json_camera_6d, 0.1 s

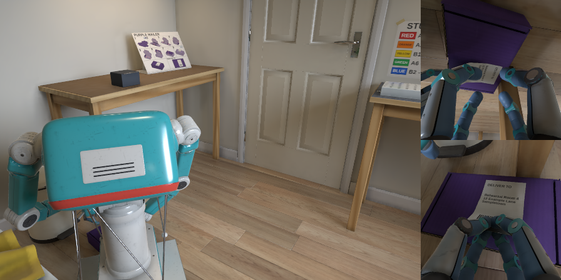R -503 473 1578, -75 44 50, 66 48 58, 0, tips 0 -7 123, 7 0 123, 0 6 124, -5 0 122. L -605 423 1531, 17 76 63, -92 35 -17, 36, tips 0 25 123, 24 0 123, 0 -25 123, -25 0 123. Base. Camera 1133, 0 -92 -38
{"right": {"position": [-0.503, 0.473, 1.578], "rotation": [-0.016, -0.761, 0.648, 0.660, 0.479, 0.579], "gripper": 0.000, "thumb": [0.000, -0.007, 0.123], "index": [0.007, 0.000, 0.123], "middle": [0.000, 0.006, 0.124], "ring": [-0.005, 0.000, 0.122]}, "left": {"position": [-0.605, 0.423, 1.531], "rotation": [0.349, 0.555, -0.755, -0.922, 0.348, -0.170], "gripper": 0.036, "thumb": [0.000, 0.025, 0.123], "index": [0.024, 0.000, 0.123], "middle": [0.000, -0.025, 0.123], "ring": [-0.025, 0.000, 0.123]}, "base": [0.000, 0.000, 0.000]}

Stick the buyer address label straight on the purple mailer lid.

{"right": {"position": [-0.503, 0.473, 1.578], "rotation": [-0.016, -0.761, 0.648, 0.660, 0.479, 0.579], "gripper": 0.000, "thumb": [-0.002, 0.005, 0.116], "index": [-0.010, 0.000, 0.112], "middle": [0.000, -0.015, 0.108], "ring": [0.016, 0.000, 0.106]}, "left": {"position": [-0.585, 0.427, 1.564], "rotation": [0.351, 0.548, -0.760, -0.920, 0.353, -0.170], "gripper": 0.036, "thumb": [0.000, 0.025, 0.123], "index": [0.024, 0.000, 0.123], "middle": [0.000, -0.025, 0.123], "ring": [-0.025, 0.000, 0.123]}, "base": [0.000, 0.000, 0.000]}
